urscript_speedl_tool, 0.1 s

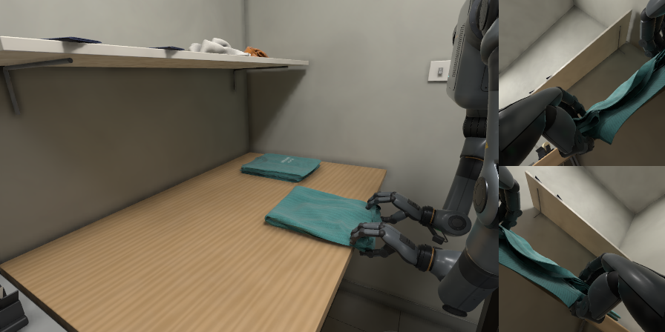R 402 444 835, -73 50 46, -42 -86 28, 31, tips 17 22 123, 26 70 124, 6 69 125, -14 68 121. L 292 448 664, -73 51 45, 43 86 -27, 35, tips 17 -20 124, 26 -73 125, 6 -70 125, -14 -68 121. Base. Camera 1251, -1 31 95, 100 3 0

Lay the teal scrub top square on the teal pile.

speedl(in_tool([0.000, 0.019, -0.002, 0.28, -0.01, -0.01]), a=5) # right
rq_move(192) # right
set_thumb([0.000, 0.011, 0.000]) # right
set_index([-0.001, -0.011, 0.000]) # right
set_middle([0.000, -0.015, 0.000]) # right
set_ring([0.001, -0.015, 0.000]) # right
speedl(in_tool([-0.003, -0.014, -0.002, -0.29, -0.02, 0.02]), a=5) # left
rq_move(188) # left
set_thumb([-0.003, -0.012, 0.000]) # left
set_index([-0.002, 0.024, 0.000]) # left
set_middle([0.000, 0.019, 0.000]) # left
set_ring([0.001, 0.020, 0.000]) # left
set_base([0.000, 0.000, 0.00])
